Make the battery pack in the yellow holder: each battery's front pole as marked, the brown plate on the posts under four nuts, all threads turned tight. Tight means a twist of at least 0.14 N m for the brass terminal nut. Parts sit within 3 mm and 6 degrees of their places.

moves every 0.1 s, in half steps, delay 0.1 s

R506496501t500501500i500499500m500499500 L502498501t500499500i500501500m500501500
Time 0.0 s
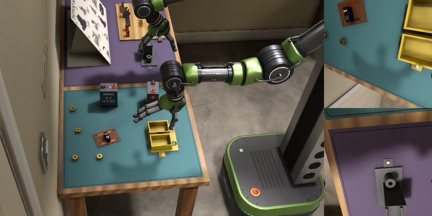C548 R514804608500600500401500484126t500425646i512574647m488574647e576717623 L513801506453588492587548514126t500575645i512426647m488426647e610738521

R497490501501504503500t500509500i500491500m500491500 L504498500499506502500t500491500i500509500m500509500
R485484498500510507500t500512500i500488500m500488500 L504498500496514502500t500488500i500512500m500512500
R465474496502526517500t500511499i500489499m500489499 L513496501493532505500t500489500i500511500m500511500
R443464495503544527500t500510499i500490499m500490499 L525494501490554506500t500489500i500511500m500511500
R432460493503564534500t500511500i500489500m500489500 L545490503484572507500t500492500i500506500m500506500
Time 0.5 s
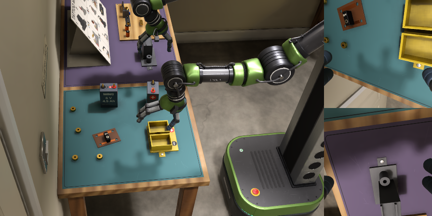C548 R510802607495600501400495492105t500438646i512560647m488560647e575715623 L514801506451587495587549504107t500563646i512439647m488439647e611739522

R433460496502578536500t500512500i500488500m500488500 L564486505481584505500t500493501i500505501m500505501
R451470497500590532500t500512500i500488500m500488500 L586482508477590503500t500498500i500502500m500502500
R470478499495596525500t500511500i500489500m500489500 L602478511476594498500t500497500i500504500m500504500
R497490501490600517500i500494500m500494500 L618474513473594494500t500498499i500503499m500503499
R521500500486600508500t500503500i500497500m500497500 L628472514471594490500t500498500i500501500m500501500
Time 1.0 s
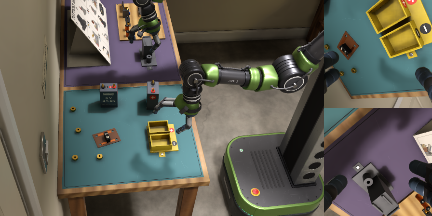C548 R498796606477597510414475545071t500455645i512544647m488544647e579722625 L528798507451586513572548450091t500554646i512446647m488446647e625750523

R547508495482600499500t500507500i500495500m500495500 L632472516470592485500t500486500i500510500m500510500
R568512491479598492500t500515498i500488499m500488499 L632472516467590481500t500499500i500501500m500501500
R585512485474594485500t500505500i500496500m500496500 L625472515466588475500t500493500i500506500m500506500
R597508480471590478500t500495500i500503500m500503500 L617474514463588472500t500507500i500496500m500496500
R591504479474576478500 L599478513461584468500
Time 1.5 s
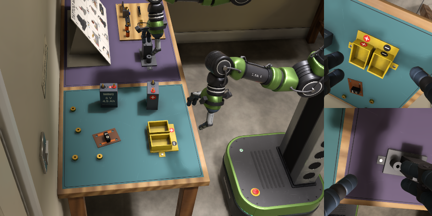C548 R508798605487599510462485591053t500466645i512536646m488536646e592738630 L553793510472594518530526408078t500547646i512452647m488452647e644759528

R576500481479556481500 L578482513462578466500
R550500485485536487500 L552488509465564468500t500502499
L529492505473548475500
R514500496 L514496504482530483500
R505498499 L506498501
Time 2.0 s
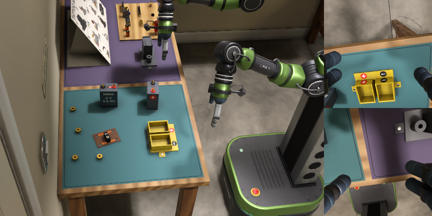C548 R520798602500600500492500600065t500458645i512541646m488541646e604748632 L566790512497600502488502401088t500553645i512448647m488448647e652761531

hold
hold
hold
hold
hold
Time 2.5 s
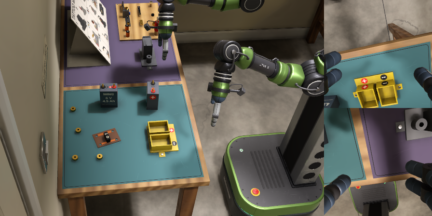C548 R520798602500600500492500600065t500458645i512541646m488541646e605748633 L566790512500600500483500401088t500553645i512448647m488448647e652761531

hold
hold
hold
R504498500 L504498500
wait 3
R502498501
B503502500
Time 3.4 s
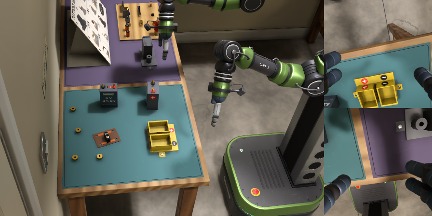C548 R521798602500600500492500600065t500458645i512541646m488541646e605748633 L566790512500600500483500401088t500553645i512448647m488448647e652761531

B509506500
B518512499
B528518499
B536523498
L495504493 B542526498
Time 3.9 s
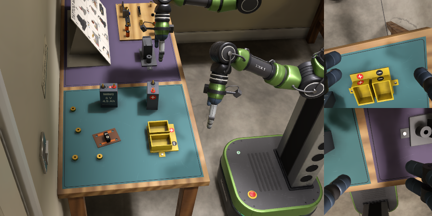C548 R515798597500600500493500600065t500458645i512541646m488541646e598748627 L561789508499600499483499401088t500553645i512448647m488448647e645761525

B547529498
B550532498
B551533498
B549532498
B547530498
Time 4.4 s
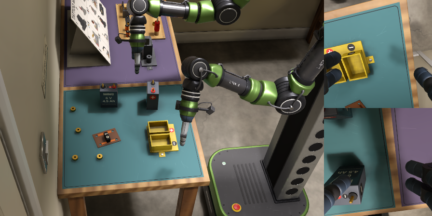C548 R491798577500600500493500600065t500458645i512541646m488541646e576748608 L536790488500600500483500402088t500553645i512448647m488448647e622761506

B543527498
B538524499
B530519499
B522514499
B513508499
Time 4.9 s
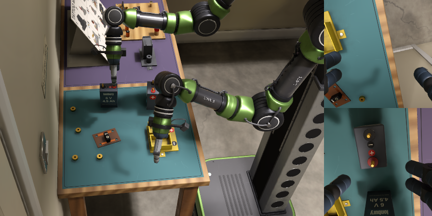C548 R471798560500600500494500600065t500458645i512541646m488541646e557748591 L516790470500600500482500402088t500553645i512448647m488448647e602761489

hold
hold
hold
hold
hold
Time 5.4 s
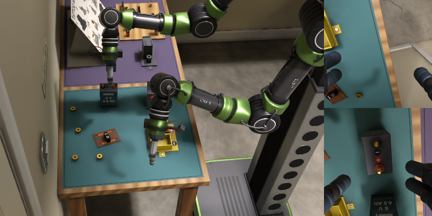C548 R470798559500600500494500600065t500458645i512541646m488541646e554748589 L514789469500600500482500402088t500553645i512448647m488448647e599761486

hold
hold
hold
hold
hold
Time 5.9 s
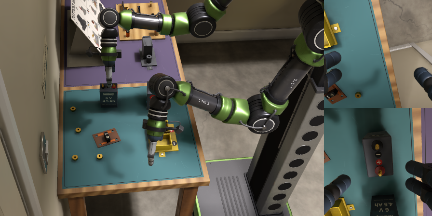C548 R468798559500600500494500600065t500458645i512541646m488541646e553748588 L513790468500600500482500402088t500553645i512448647m488448647e599761486

hold
hold
R498510499t500502500i500498500m500498500
R497524501t500503500
R493548500500498500500t500512499i500491500m500491500
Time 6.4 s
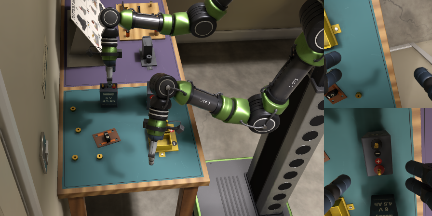C548 R469799559500600500494500600064t500459645i512540646m488540646e553748588 L513790469500600500482500402088t500553645i512448647m488448647e599761486

R490568501t500503500i500498500m500498500
R491580499t500512498i500490499m500490499
R496578500t500497501i500501500m500501500
R500564500
R502546501
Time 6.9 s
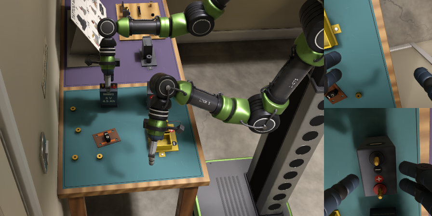C548 R467811559500600500493500600047t500469644i512533646m488533646e551746588 L513790469500600500482500402088t500553645i512448647m488448647e599761486

R502526501t500497500
hold
hold
Rt500504500i500496500m500496500
Rt500512500i500488500m500488500
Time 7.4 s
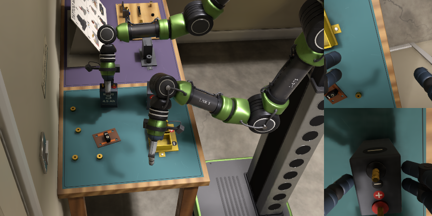C548 R467817559500600500493500600057t500462645i512536646m488536646e550746588 L513790469500600500482500402088t500553645i512448647m488448647e599761486

Rt500512500
Rt500504500i500497500m500497500
Rt500511497i500492498m500491498
Rt500521492i500484495m500484495
Rt500525490i500481494m500480494
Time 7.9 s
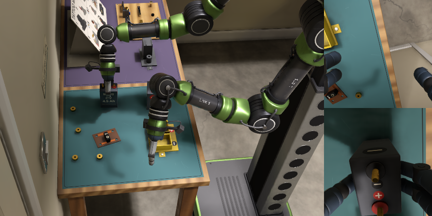C548 R467817559500600500493500600042t500471645i512529646m488529647e550746588 L513790469500600500482500402088t500553645i512448647m488448647e599761486

Rt500526491i500479494m500478494
Ri500479494
Rt500525491
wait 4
R503494499
hold
hold
hold
R503484499
R508470498
R530452480500498500500
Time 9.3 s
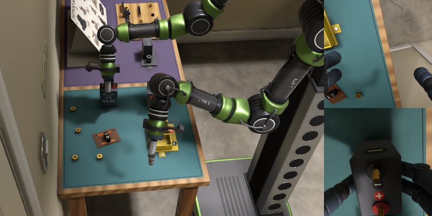C548 R467817559500600500493500600041t500471645i512529646m488529647e550746588 L513790469500600500482500402088t500553645i512448647m488448647e599761486

R557438461500496500500
R591442439
R615446425500496500500
R631460414500496500500
R635468410500496500500
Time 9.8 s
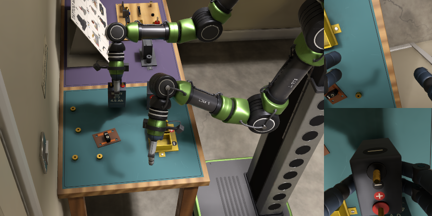C548 R478808551500600500491500600041t500471645i512529646m488529647e562752586 L513790469500600500482500402088t500553645i512448647m488448647e599761486

R636478408500496500500
R635484410498496499500
R631486414498496499500
R625488420498496499500
R600492435
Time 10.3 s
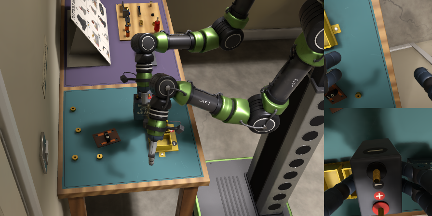C548 R504805533500600500489500599041t500471645i512529646m488529647e581759585 L513790469500600500482500402088t500553645i512448647m488448647e599761486

R573496454
R542498476500498500500
R520496489
hold
hold
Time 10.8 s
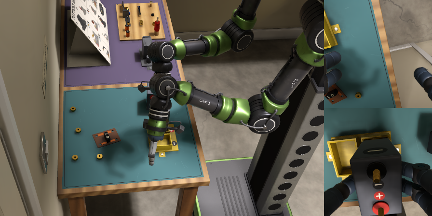C548 R518804524500600501487499599041t500471645i512529646m488529647e589761586 L513790469500600500482500402088t500553645i512448647m488448647e599761486

hold
hold
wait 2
R502498501
hold
hold
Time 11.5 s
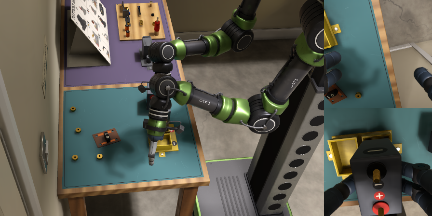C548 R518805524500600501487499599041t500471645i512529646m488529647e589761586 L513790469500600500482500402088t500553645i512448647m488448647e599761486

hold
hold
R503498502
R502502504
R501508503
R502512501500498500500
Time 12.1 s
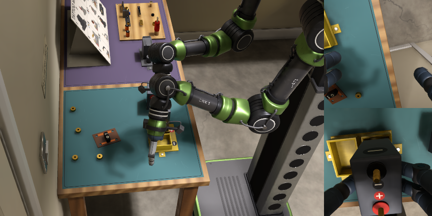C548 R518806524500600501487499599041t500471645i512529646m488529647e589761586 L513790469500600500482500402088t500553645i512448647m488448647e599761486

R502518501
R502524501
R502530501
R503532499
R503530499
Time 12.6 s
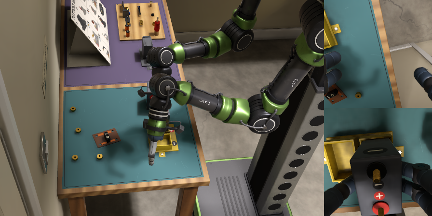C548 R518811524500600501486499599041t500471645i512529646m488529647e589761586 L513790469500600500482500402088t500553645i512448647m488448647e599761486

R503522499
R502514501
R502508501500500500500
hold
hold
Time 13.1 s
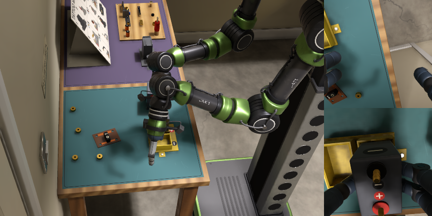C548 R518816524500600501486499599041t500471645i512529646m488529647e589761586 L513790469500600500482500402088t500553645i512448647m488448647e599761486

Rt500524492i500478494m500478493
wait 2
R503500502t500513497i500489497m500489497
Rt500501500i500500501m500500501
Rt500499500i500502500m500502500
Rt500498500i500503500m500503500
Rt500497500i500503500m500503500
Rt500494500i500506500m500506500
R502500501t500494500i500505500
hold
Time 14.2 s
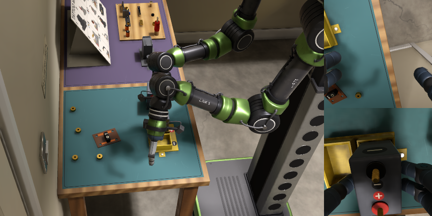C548 R518816524500600501486499599050t500466645i512534647m488534647e589761586 L513790469500600500482500402088t500553645i512448647m488448647e599761486

hold
hold
R502492501
R502480501
R502456504500488500500
R503430506500466500500
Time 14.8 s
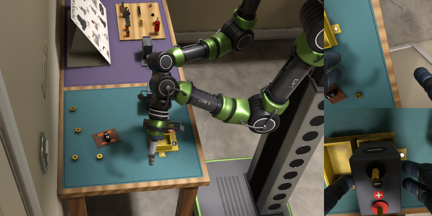C548 R518815524500600501486499599057t500462645i512537647m488537647e589761586 L513790469500600500482500402088t500553645i512448647m488448647e599761486

R504410521500440500500t500508501i500492500m500491500
R506404541500418500500t500512501i500488500m500488500
R510412566493412512500t500512500i500488500m500488500
R515428594481420533500t500504499i500496499m500496499
R522450614476430553500t500512496i500490497m500490497
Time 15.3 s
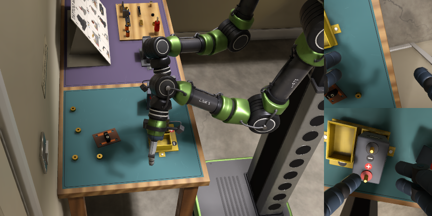C548 R519798531497600498445499584035t500473646i512526647m488526647e587761587 L513790468500600500482500402088t500553645i512448647m488448647e599761486

R526468626479434569500t500504499i500497499m500497499
R528482623494434575500t500510498i500493499m500492499
R526494610510432575500t500496502i500502502m500502502
R522500594526428571500m500502501
R517502582539424564500i500503501
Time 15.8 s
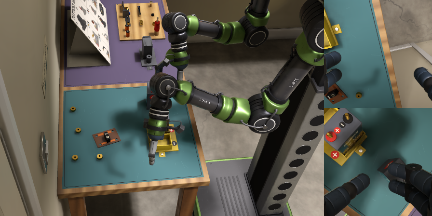C548 R522793551461590481420478555021t500481644i512520645m488520646e608763597 L513790469500600500482500402088t500553645i512448647m488448647e599761486

R513502573550422554500
R512502567557420545500
R512502563562420536500 L502500508
R513502561566418526500 L503500523499498502500
R513500558570418520500 L502504552500496504500
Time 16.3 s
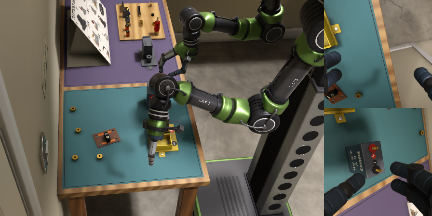C548 R523793566440578480421439497030t500476645i512523647m488523646e623761601 L513790469500600500482500402088t500553645i512448647m488448647e599761486

R510500559572420512500 L502506589499494506500
R509500561572422503500 L500510620500492507500
R509500565574422492500 L501512642502490508500
R510500575572424479500 L501512653501490510500
R509500584569426468500 L503514659500490512500
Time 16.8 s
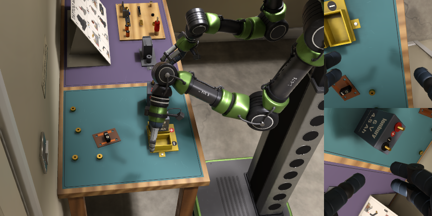C548 R525794578444582485447451431030t500476645i512523647m488523646e625760603 L513791486496600499486499401088t500553645i512448647m488448647e599761490

R509500596560428452500 L502514661501494514500
R510500610548432438500 L502514661503496518500
R512500623535434432500 L502514661507500520500
R513500630521432436500 L503514659509500521500
R515502629512424451500 L503514659510500519500
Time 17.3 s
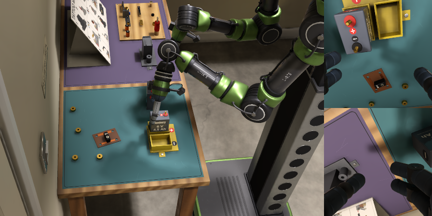C548 R527795598478597499482494402030t500476646i512523647m488523646e618762598 L512794517486599499490498400088t500553645i512448647m488448647e597759498

R516502627505412471500 L505514660511498518500
R519502622504402486500 L504516657512496516500
R521502616502398497500 L503520650511494513500
R516500600503410502500 L503522627509492508500
R510500578504430505500 L502524592505492503500
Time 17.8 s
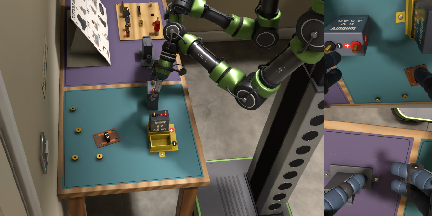C548 R531795622502600498540498408030t500476646i512523647m488523646e619762593 L512798549474596505492503400088t500553645i512448647m488448647e593756509

R505498551503452506500 L502520557
R503498527 L501512526503496499500
R503498511501488503500
hold
L503498499
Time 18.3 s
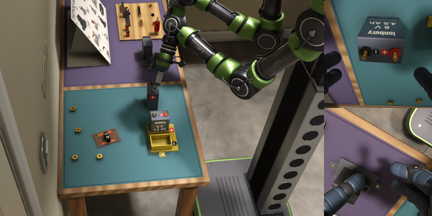C548 R532796633500600499568500426030t500476646i512523647m488523646e621761588 L512802562472596506496505400088t500553645i512448647m488448647e590753516

hold
hold
hold
hold
R503498495 L502498497
hold
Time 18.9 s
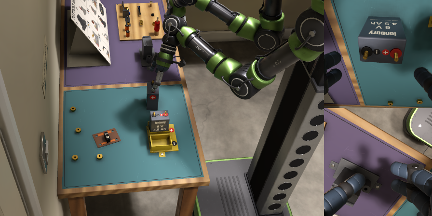C548 R532796633500600499568500427030t500476646i512523647m488523646e621761588 L512801562472596506496506400088t500553645i512448647m488448647e590753516

hold
R502498497
hold
R501498498
hold
L501500498t500496500i500503499m500503499
L501508498498498499500i500504499m500504499
L499518497496496495500t500499500i500499500m500499500
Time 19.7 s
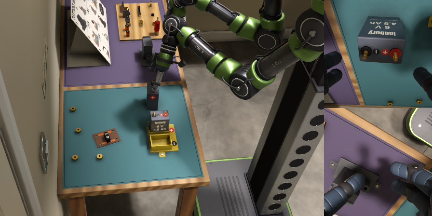C548 R532796633500600499568500427030t500476646i512523647m488523646e621761588 L512802562472596506496505400084t500551645i512450647m488450647e590753515

L498538496492492491500t500492500i500504500m500504500
L497554498489490487500t500499500i500502500m500502500
L499564497493490489500
L499564497
L502552497t500501500
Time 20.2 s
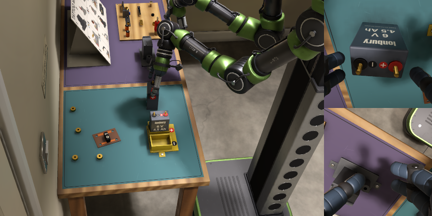C548 R532796633500600499568500427030t500476646i512523647m488523646e621761588 L511811561479598500502500400078t500548645i512453646m488453646e585750519

L504536498
L504520498500500500500
hold
hold
Lt500495500i500505500m500505500
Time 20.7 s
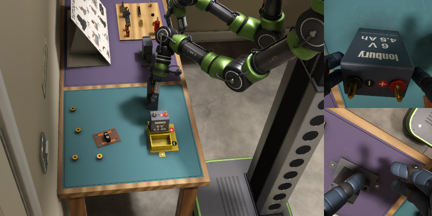C548 R532796633500600499568500427030t500476646i512523647m488523646e621761588 L511817561479598499503500400079t500548645i512453646m488453646e584749520

Lt500488500i500512500m500512500
Lt500496500i500502500m500502500
Lt500494500i500505500m500505500
Lt500486498i500512499m500512499
Lt500475495i500520497m500520497
Li500521497m500521497
Lt500473493i500524496m500524496
hold
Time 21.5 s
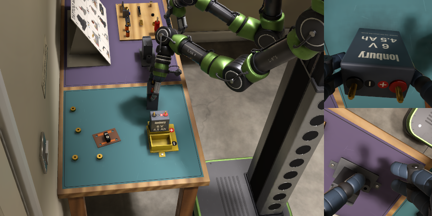C548 R532796633500600499568500427030t500476646i512523647m488523646e621761588 L511817561479598500503500400064t500539645i512458646m488459646e584749520

Lt500474494
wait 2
L501486498500502500500
L501468498498506499500
L501428498498520499500
L503388499498536496500
L505356496498550496500
L505332487498558496500
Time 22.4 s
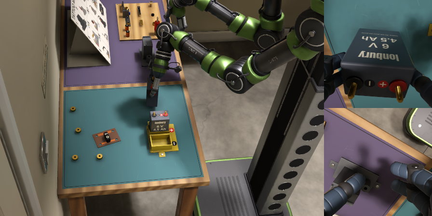C548 R531796633500600499568500427030t500476646i512523647m488523646e621761588 L511806561481598501490499400064t500539645i512458646m488459646e586751518

L508330466498562496500
L512342440498564496500
L519384400498564496500
L524428366499564497500
L529464341499564497500
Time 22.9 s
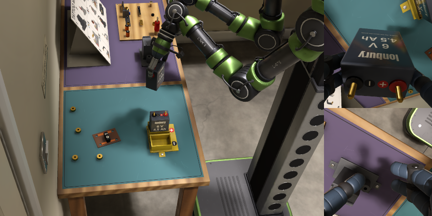C548 R532796633500600499568500427030t500476646i512523647m488523646e621761588 L512780554485599507454500411064t500539645i512458646m488459646e590754512

L531482331500564500500
L532494329502566501500
L532506333503566502500
L528542357503564502500
L524582387502564504500
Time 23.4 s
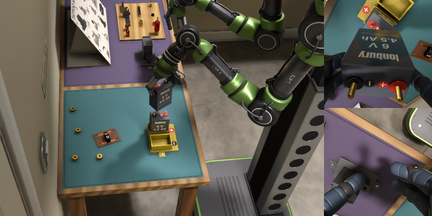C548 R532796633500600499568500427030t500476646i512523647m488523646e621761588 L518777519492599515417502444064t500539645i512458646m488459646e609762490

L516618428504562505500
L509632461504558505500
L505616484504546505500
L503586495504534505500
L503548499
